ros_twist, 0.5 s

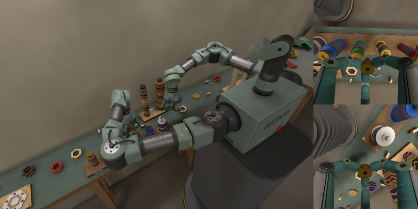R 389 169 155, 0 -1 -100, 98 18 0, 25, tips 0 -21 132, 18 8 132, -18 9 132. L 390 450 153, 0 -1 -100, -53 85 -1, 24, tips 0 22 131, 14 -8 132, -17 -12 132. Base. Camera -236 585 924, 65 -32 -69, -51 -86 -7

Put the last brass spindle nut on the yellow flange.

right_twist: {linear: {x: 0.001, y: 0.000, z: 0.000}, angular: {x: 0.00, y: 0.00, z: 0.00}}
right_gripper: {position: 0.010}
right_thumb: {thumb_x: 0.000, thumb_y: 0.000, thumb_z: 0.000}
right_index: {index_x: 0.000, index_y: 0.000, index_z: 0.000}
right_middle: {middle_x: 0.000, middle_y: 0.000, middle_z: 0.000}
left_twist: {linear: {x: 0.001, y: 0.000, z: 0.000}, angular: {x: 0.00, y: 0.00, z: 0.00}}
left_gripper: {position: 0.008}
left_thumb: {thumb_x: 0.000, thumb_y: 0.000, thumb_z: 0.000}
left_index: {index_x: 0.000, index_y: 0.000, index_z: 0.000}
left_middle: {middle_x: 0.000, middle_y: 0.000, middle_z: 0.000}
cmd_vel: {linear: {x: 0.000, y: 0.129}, angular: {z: -0.004}}
